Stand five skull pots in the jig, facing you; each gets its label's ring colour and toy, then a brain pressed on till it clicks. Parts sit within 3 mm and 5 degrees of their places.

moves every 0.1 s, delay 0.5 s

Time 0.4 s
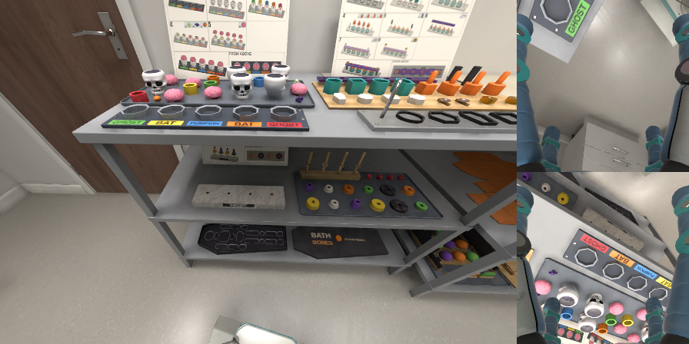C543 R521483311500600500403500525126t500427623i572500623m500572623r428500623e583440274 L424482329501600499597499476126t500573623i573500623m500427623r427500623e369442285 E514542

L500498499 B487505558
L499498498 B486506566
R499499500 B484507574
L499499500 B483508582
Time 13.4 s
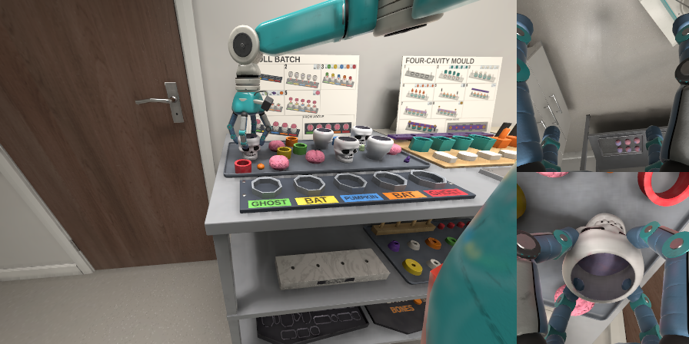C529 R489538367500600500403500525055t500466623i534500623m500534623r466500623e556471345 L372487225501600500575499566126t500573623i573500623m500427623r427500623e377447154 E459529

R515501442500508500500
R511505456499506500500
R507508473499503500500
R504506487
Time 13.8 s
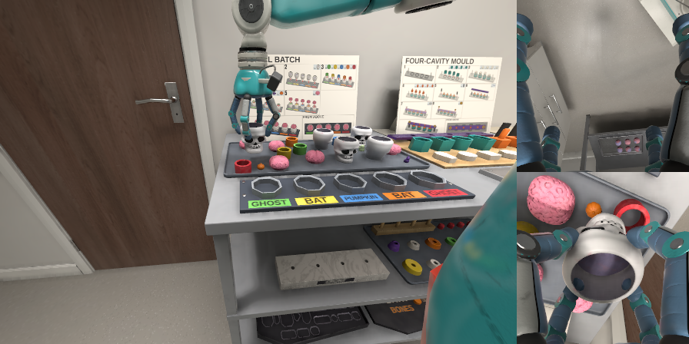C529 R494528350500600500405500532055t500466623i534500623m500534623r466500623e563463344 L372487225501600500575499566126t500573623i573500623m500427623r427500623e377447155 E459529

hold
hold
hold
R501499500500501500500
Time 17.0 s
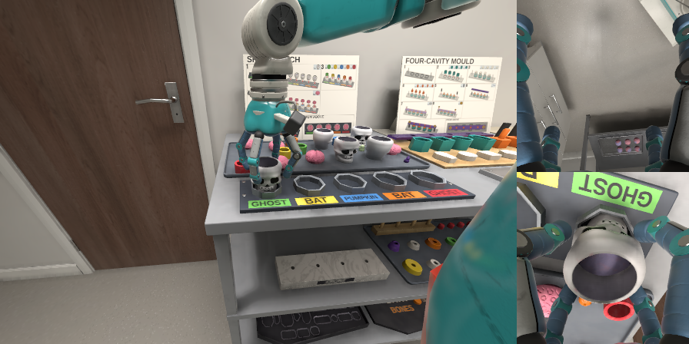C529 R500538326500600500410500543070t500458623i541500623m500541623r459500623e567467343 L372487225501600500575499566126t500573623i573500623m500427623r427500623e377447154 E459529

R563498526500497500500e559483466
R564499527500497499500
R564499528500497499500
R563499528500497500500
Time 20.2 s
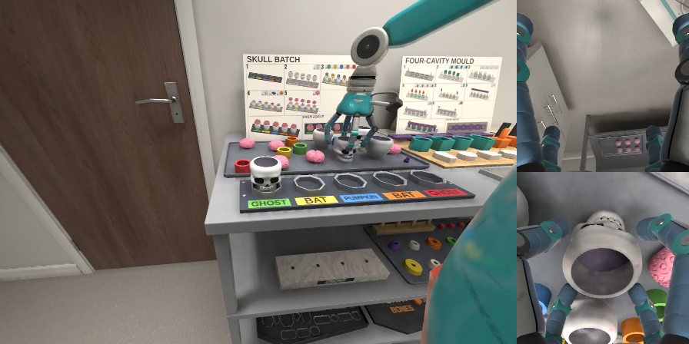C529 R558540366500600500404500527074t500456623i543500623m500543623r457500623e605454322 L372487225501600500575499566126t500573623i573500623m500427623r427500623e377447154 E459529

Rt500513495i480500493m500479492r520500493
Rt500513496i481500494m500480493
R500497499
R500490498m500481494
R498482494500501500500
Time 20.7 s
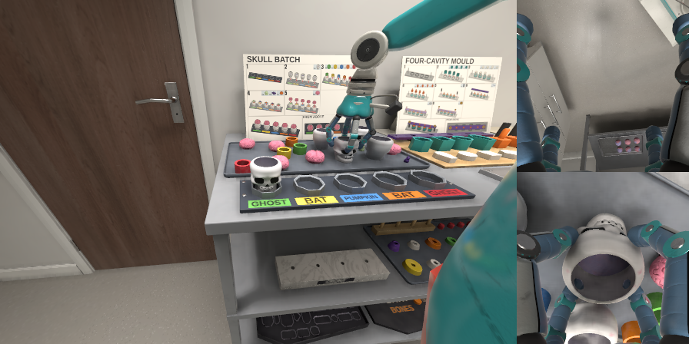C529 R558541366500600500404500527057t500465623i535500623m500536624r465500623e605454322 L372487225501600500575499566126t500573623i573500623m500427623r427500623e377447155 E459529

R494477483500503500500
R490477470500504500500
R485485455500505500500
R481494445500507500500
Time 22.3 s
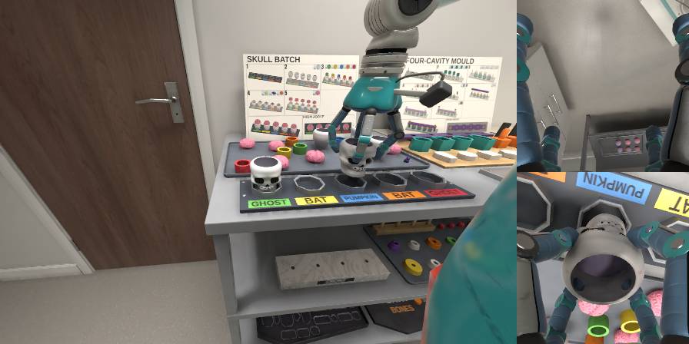C529 R544532329500600500410500543055t500466622i534500622m500534623r466500622e609449316 L372487225501600500575499566126t500573623i573500623m500427623r427500623e377447155 E459529

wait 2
R501504499
R501510499
R501515499
R501516500
R500511500
R500506499t500509497i486500496m500486496r514500496
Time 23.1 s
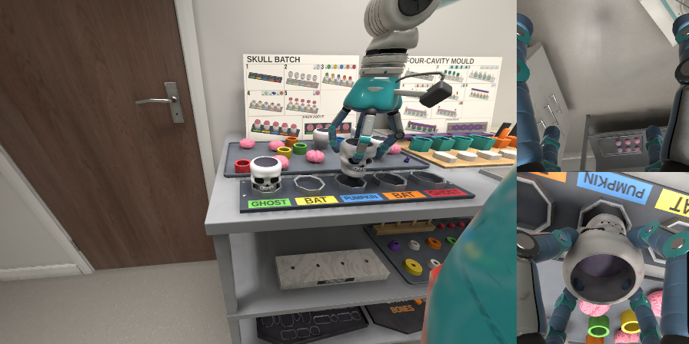C529 R544532330500600500410500543055t500466622i534500622m500534623r466500622e609449316 L372487225501600500575499566126t500573623i573500623m500427623r427500623e377447155 E459529

R500502499t500503499i495500499m500495499r505500499
Rt500499500i501500500m500501500r499500500
R500499500t500498500i502500500m500502500r498500500
Rt500497500i503500500m500503500r497500500
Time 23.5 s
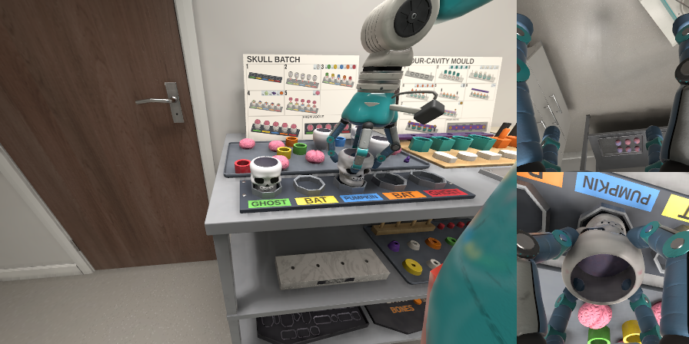C529 R545538330500600500410500543055t500466622i534500622m500534623r466500622e607451318 L372487225501600500575499566126t500573623i573500623m500427623r427500623e377447154 E459529

Rt500496500i504500500m500504500r496500500
Rt500495500i505500500m500504500r495500500
hold
hold
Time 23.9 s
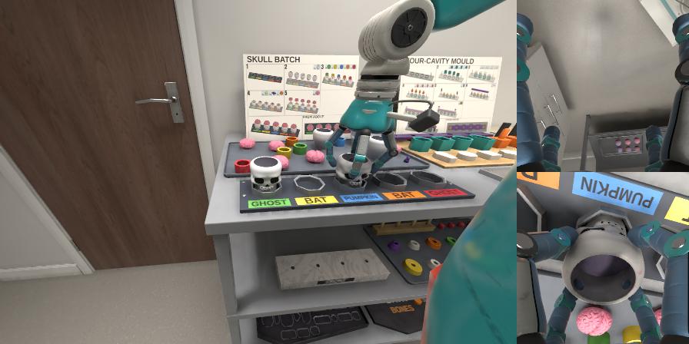C529 R544540330500600500410500543059t500464622i536500623m500536623r464500623e607452319 L372487225501600500575499566126t500573623i573500623m500427623r427500623e377447155 E459529

R501489499t500497501i504500501m500504501r496500501
R502478501
R507469508500501500500m500503500
R514466517500503500500i501500500r499500500
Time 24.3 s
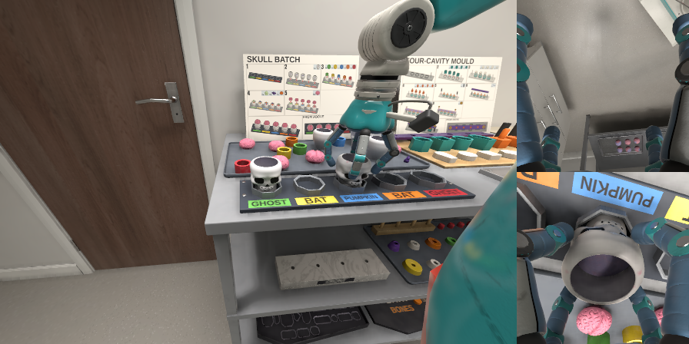C529 R544540330500600500410500543067t500460622i540500623m500540623r460500623e607452319 L372487225501600500575499566126t500573623i573500623m500427623r427500623e377447155 E459529

R524477531500506500500
R534490544500508500500
R540497553500508500500
R541499555500509500500
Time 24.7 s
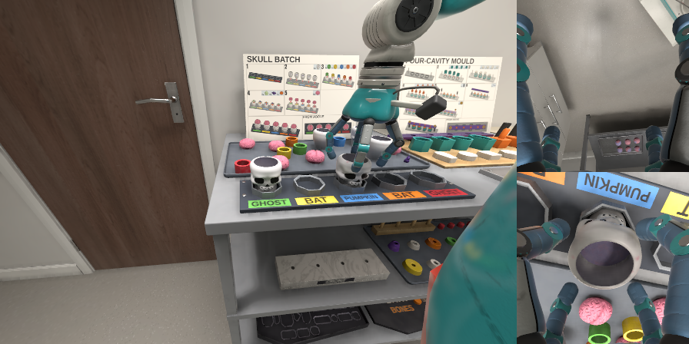C529 R545534330500600500410500543073t500457623i543500623m500543624r457500624e608450317 L372487225501600500575499566126t500573623i573500623m500427623r427500623e377447155 E459529

R542499556500509500500
R542500554500509500500
R541502553501509500500
R537505548501508500500
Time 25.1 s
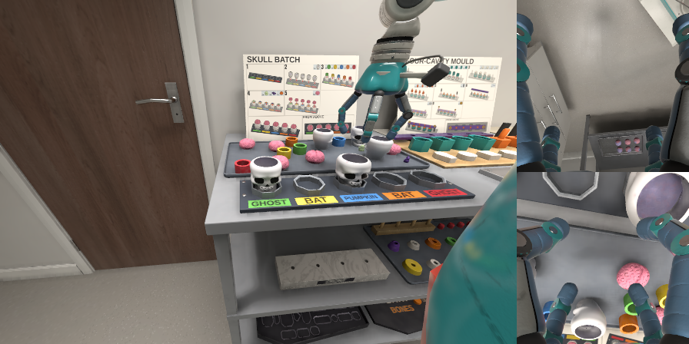C529 R557526346500600500414500551074t500456623i544500623m500544623r456500623e612445309 L372487225501600500575499566126t500573623i573500623m500427623r427500623e377447155 E459529

R527509535500506500500
R517512522501504500500
R508508510501502499500
R503502503
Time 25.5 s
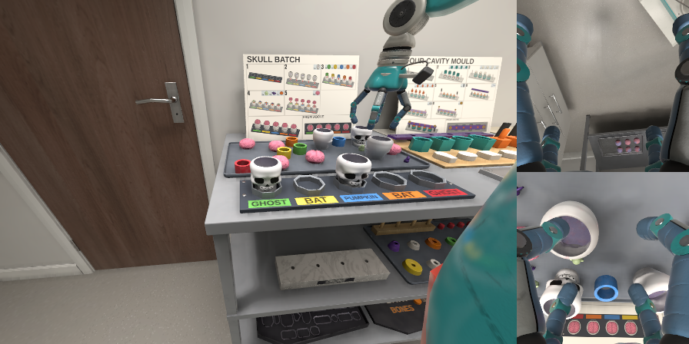C529 R575526370500600500422500562074t500456623i544500623m500544623r456500623e611446312 L372487225501600500575499566126t500573623i573500623m500427623r427500623e377447154 E459529

hold
hold
R500499507500499500500
R500499516500497500500
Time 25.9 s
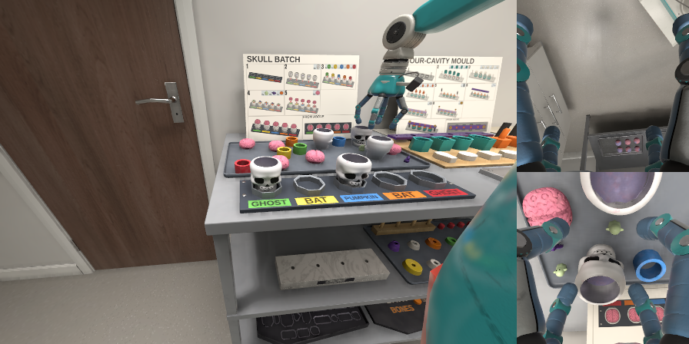C529 R586531383500600500427500568074t500456623i544500623m500544623r456500623e607452319 L372487225501600500575499566126t500573623i573500623m500427623r427500623e377447154 E459529

R499504527500494500500
R499509532500493501500
R499516524
R500520511501498500500e488511512
R501517503
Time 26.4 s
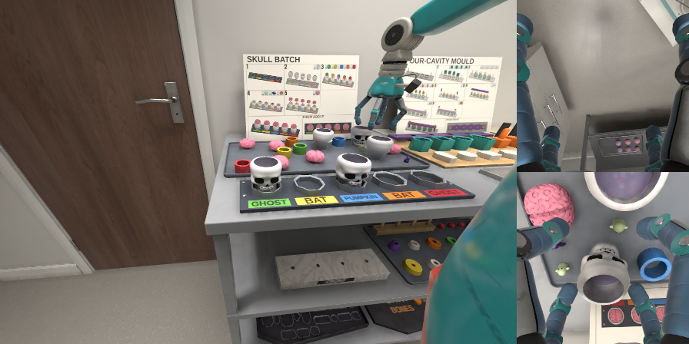C529 R586531385500600500427500568074t500456623i544500623m500544623r456500623e606453320 L372487225501600500575499566126t500573623i573500623m500427623r427500623e377447155 E459529

R500510501t500504500i496500500m500496500r504500500
R501505499t500512500i488500500m500488500r512500500
Rt500512500i488500500m500488500
Rt500508500i492500500m500492500
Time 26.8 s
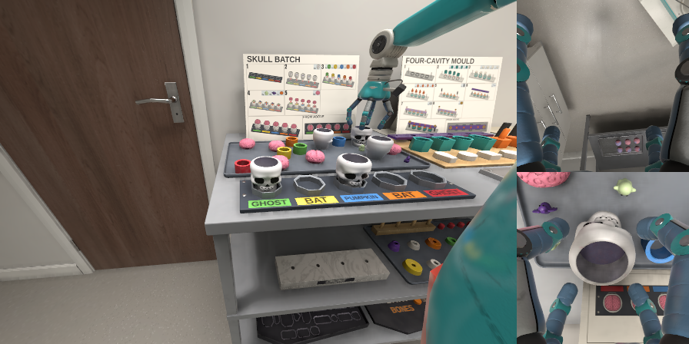C529 R585537397499600499421500562074t500456623i544500623m500544623r456500623e598462330 L372487225501600500575499566126t500573623i573500623m500427623r427500623e377447154 E459529

Rt500504498i493500498m500493498r507500498
Rt500510497i486500496m500485496r513500496
Rt500515495i479500493m500479493r520500493
hold
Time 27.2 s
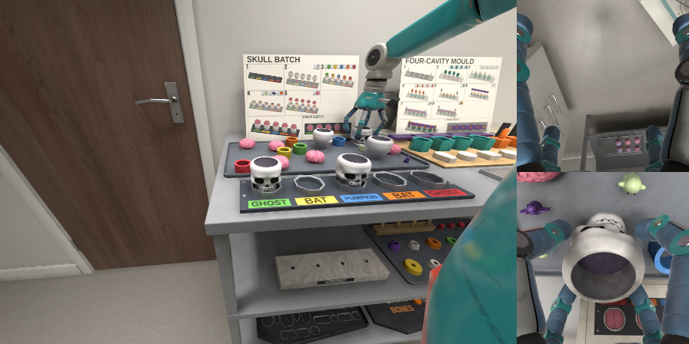C529 R585541398500600500421499561067t500461623i540500623m500540623r460500624e597463330 L372487225501600500575499566126t500573623i573500623m500427623r427500623e377447154 E459529

R500497500r518500494
R500489499t500513496
R499479496
R497465486500498500500
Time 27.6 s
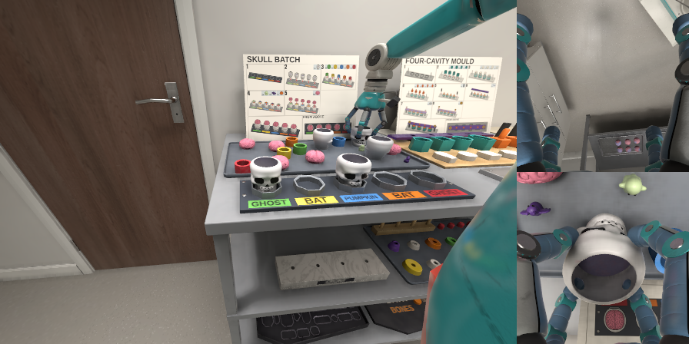C529 R586541397500600500421499561056t500466623i535500623m500535623r466500623e598463330 L372487225501600500575499566126t500573623i573500623m500427623r427500623e377447154 E459529

R493455472500497500500
R489462456500496500500
R485476442500494500500
R483488436499494500500
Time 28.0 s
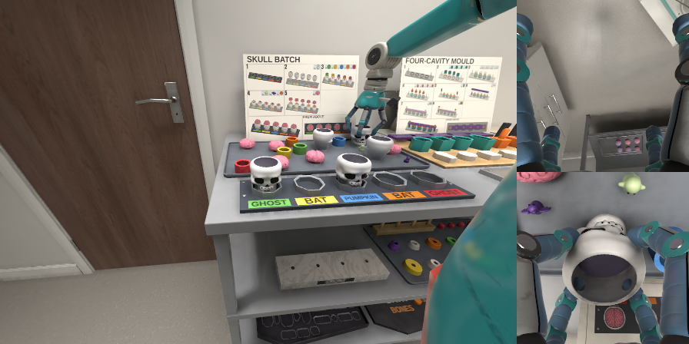C529 R585540397500600500421499561055t500467623i534500623m500535623r467500623e598462330 L372487225501600500575499566126t500573623i573500623m500427623r427500623e377447154 E459529

R482496435499494500500
R482500434499494500500e516485465
R482503434499494500500
R483512437499494501500
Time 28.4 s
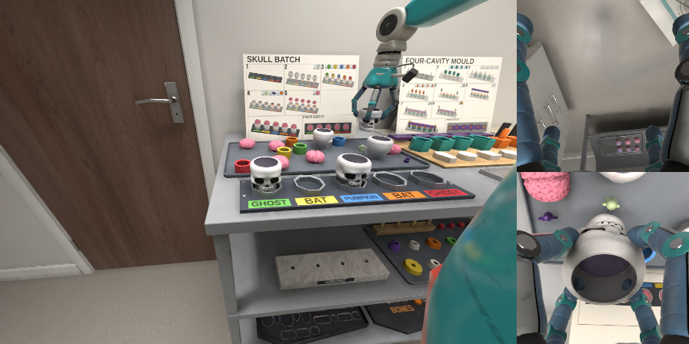C529 R582524386500600501419499558055t500467623i534500623m500534623r467500623e606452320 L372487225501600500575499566126t500573623i573500623m500427623r427500623e377447155 E459529

R485521443500494501500
R489521458499496500500
R492517473499498500500
R496509488
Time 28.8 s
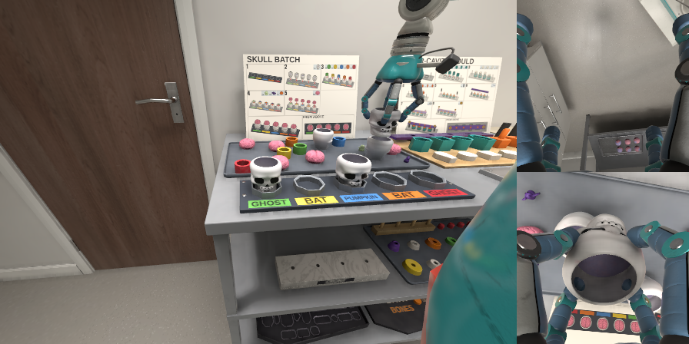C529 R574521358500600501414500550055t500467623i534500623m500534623r467500623e615442304 L372487225501600500575499566126t500573623i573500623m500427623r427500623e377447155 E459529

hold
R501499499
hold
hold
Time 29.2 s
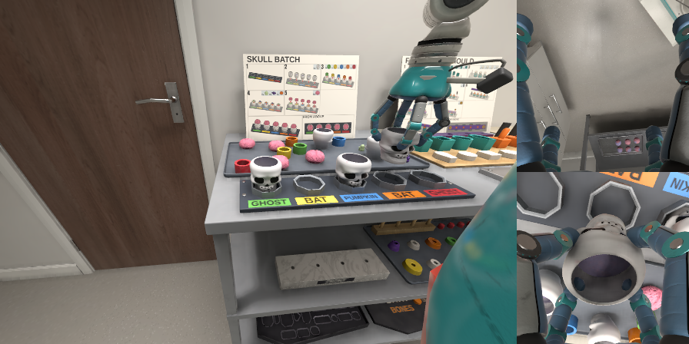C529 R568529335500600501410500543055t500467623i534500623m500534623r467500623e617439296 L372487225501600500575499566126t500573623i573500623m500427623r427500623e377447155 E459529

hold
R501504500
R502511500500499500500
R501516500
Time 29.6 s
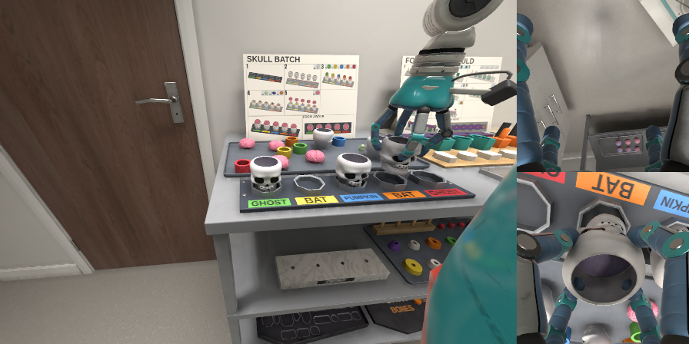C529 R567531331500600500410500543055t500467623i534500623m500534623r467500623e617439297 L372487225501600500575499566126t500573623i573500623m500427623r427500623e377447155 E459529

R500516500
R500511500
R500506500t500510497i485500495m501485496r513500496
Rt500503499i495500499m500495499r505500499
R500500499t500499500i501500500m500501500r499500500
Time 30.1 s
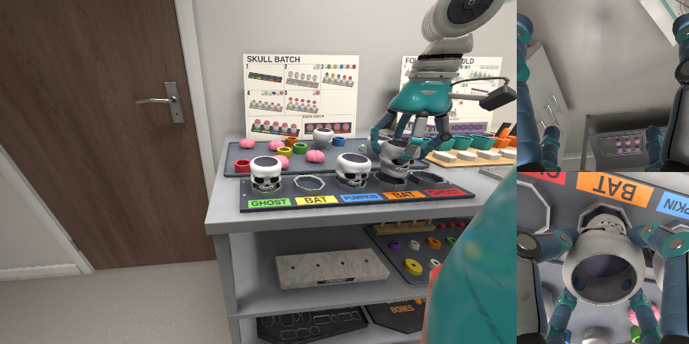C529 R567534331500600500409500542055t500467623i534500623m500534623r467500623e616439298 L372487225501600500575499566126t500573623i573500623m500427623r427500623e377447155 E459529

Rt500498500i502500500m500502500r498500500
Rt500497500i503500500m500503500r497500500
R501499500t500496500i504500500m500504500r496500500
Rt500495500i505500500m500505500r494500500
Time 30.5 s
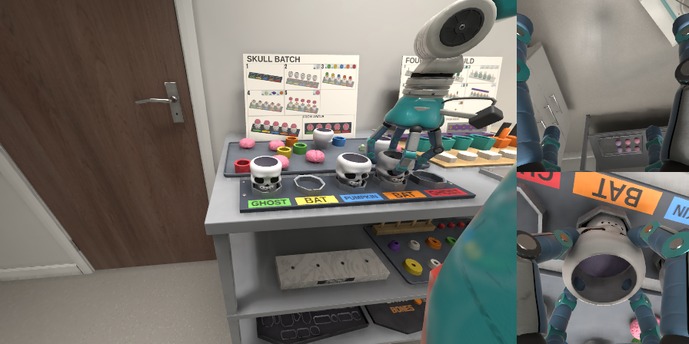C529 R567539332500600500409500542055t500467623i534500623m500535623r467500623e615441302 L372487225501600500575499566126t500573623i573500623m500427623r427500623e377447155 E459529

Rm500503500
Rr497500500
R500498499t500496500i503500500m500503500r496500500
R500490499t500497500i503500500
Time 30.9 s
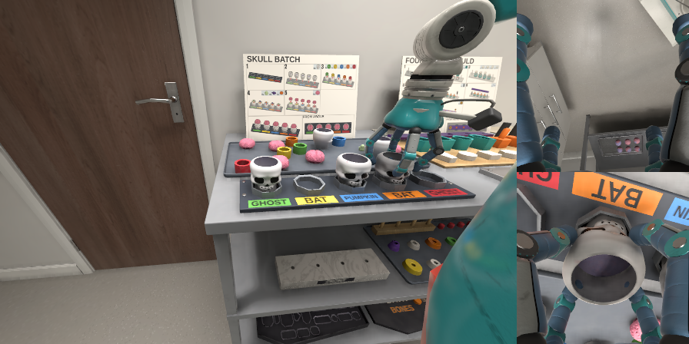C529 R567540331500600500409500542061t500463623i537500623m500537623r464500623e615441302 L372487225501600500575499566126t500573623i573500623m500427623r427500623e377447155 E459529

R500481501500499500500
R500474509500493500500
R499471520500485500500
R498480538500474500500
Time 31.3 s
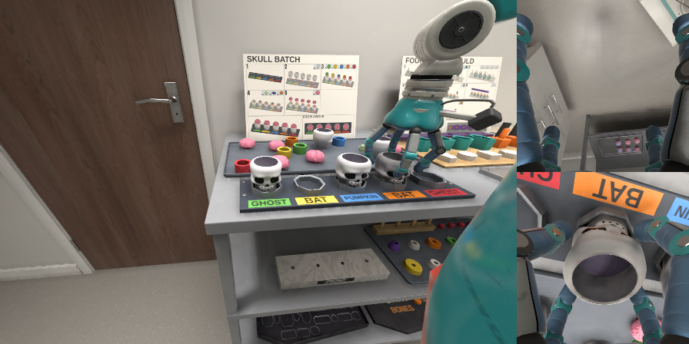C529 R567540332500600500409500542068t500459623i541500623m500541623r459500623e615441302 L372487225501600500575499566126t500573623i573500623m500427623r427500623e377447155 E459529

R496491552500463500500
R494497562500456500500
R494499565500453500500
R495499565500453500500
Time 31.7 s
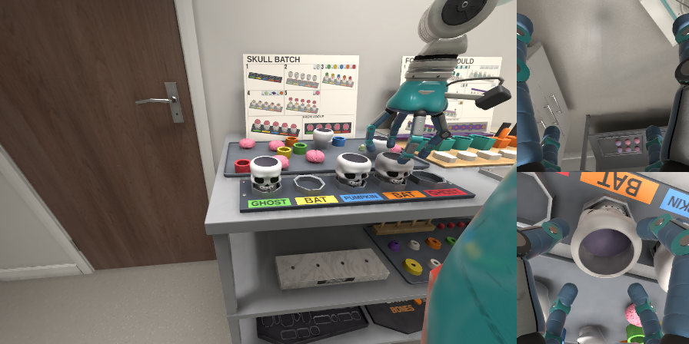C529 R567531334500600500406500535073t500457623i543500623m500543623r457500623e616439299 L372487225501600500575499566126t500573623i573500623m500427623r427500623e377447155 E459529

R495499565501453500500
R495500562501455501500
R495501556501459500500e469519532
R497505540501470500500
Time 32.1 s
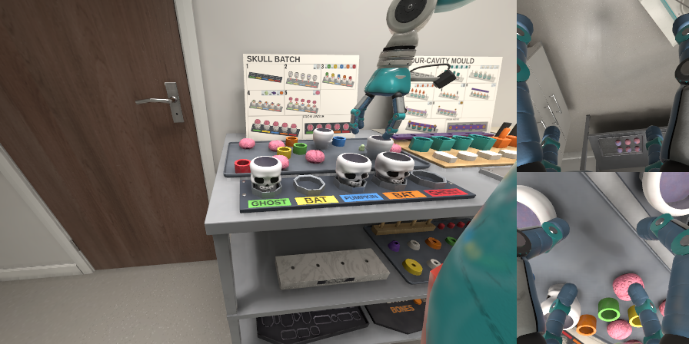C529 R565528358500600500402500480073t500457623i544500623m500543623r456500623e613444308 L372487225501600500575499566126t500573623i573500623m500427623r427500623e377447154 E459529

R498508525502481500500
R501506511501491500500
R501501503
hold
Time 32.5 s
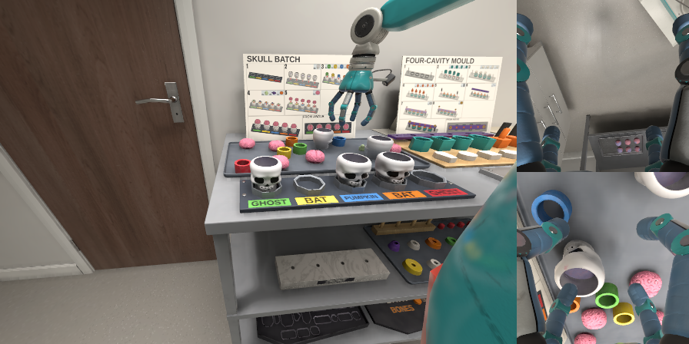C529 R563528385499600499436498423073t500457623i544500623m500543623r456500623e602455325 L372487225501600500575499566126t500573623i573500623m500427623r427500623e377447154 E459529

hold
R494499496500496500500
R485500492500492500500
R475503488501487500500
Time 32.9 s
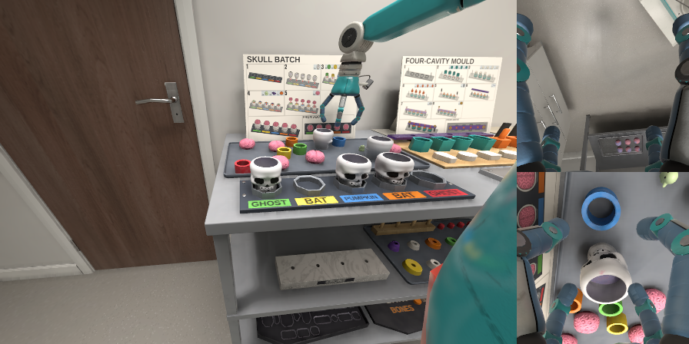C529 R562531395499600499458499409073t500457623i544500623m500543623r456500623e594460332 L372487225501600500575499566126t500573623i573500623m500427623r427500623e377447154 E459529

R471508486501485500500
R478516490500488500500
R489521495500494500500
R496518497500498500500
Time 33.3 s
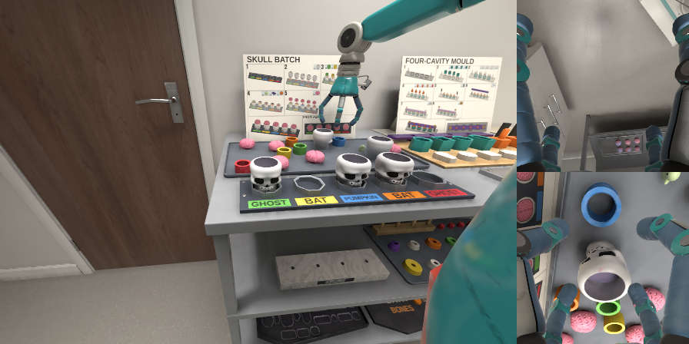C529 R560531394499600499461499408073t500457623i544500623m500543623r456500623e594460332 L372487225501600500575499566126t500573623i573500623m500427623r427500623e377447154 E459529

R499511498t500504500i496500500m500496500r504500500
R501504499t500512500i488500500m500488500r512500500
R501500500t500512500i488500500r512500500
Rt500508500i492500500m500492500r508500500
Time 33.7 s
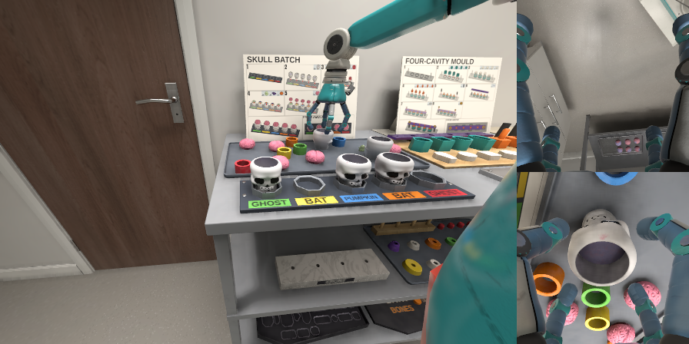C529 R550537389500600500479500402073t500457623i544500623m500543623r456500623e592462334 L372487225501600500575499566126t500573623i573500623m500427623r427500623e377447155 E459529

Rt500504499i494500499m500494499r506500499
Rt500509497i486500496m500486496r513500496
Rt500514495i479500493m500479493r520500493
Ri480500493
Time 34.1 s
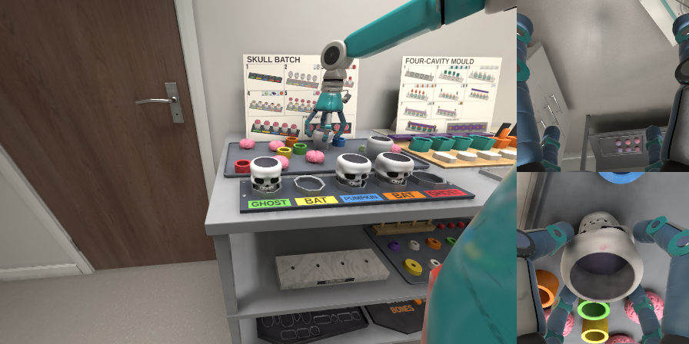C529 R549541389500600500480500402057t500465623i536500623m500536623r464500623e591464335 L372487225501600500575499566126t500573623i573500623m500427623r427500623e377447154 E459529

R500497499
R500491499500501500500
R499482497500503500500
R496475489500511500500
R492473479500521500500
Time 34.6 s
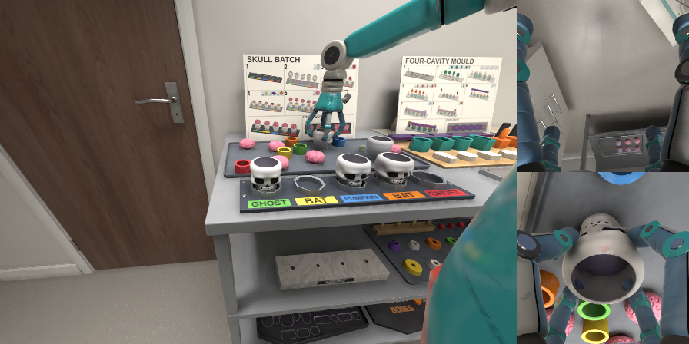C529 R549541389500600500479500402054t500467623i534500623m500534623r466500623e591464335 L372487225501600500575499566126t500573623i573500623m500427623r427500623e377447154 E459529

R488481469500533500500
R485492462500541499500
R482497459500545500500
R481498458500546500500
